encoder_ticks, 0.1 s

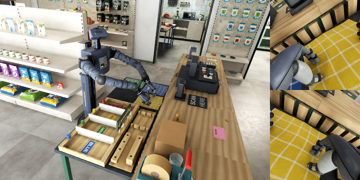R joints 84 28 -105 77 58 -40 67, 676 -86 16, 1 19 -98, 99 10 3, 22, tips 14 23 125, 24 59 126, 6 62 125, -10 40 66, -21 39 59. L joints 62 27 -72 84 34 -65 68, 657 82 16, 6 -18 -98, -99 -10 -4, 31, tips 15 -21 124, 23 -64 125, 7 -68 126, -10 -40 66, -21 -39 59. Torso joints 633. Base. Camera 1179 -1388 929, -38 79 -49, 88 46 5
3009,2363,850,2925,2708,1593,2806,22,14,23,125,24,59,126,6,62,125,-10,40,66,-21,39,59,2757,2353,1230,3004,2439,1314,2825,31,15,-21,124,23,-64,125,7,-68,126,-10,-40,66,-21,-39,59,633,0,0,2048

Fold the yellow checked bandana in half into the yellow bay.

3004,2360,849,2918,2703,1599,2807,8,15,32,124,24,53,126,6,57,125,-10,40,65,-21,39,59,2754,2351,1229,2999,2441,1316,2824,25,15,-21,124,23,-60,125,6,-61,125,-10,-40,66,-21,-39,59,633,0,0,2048
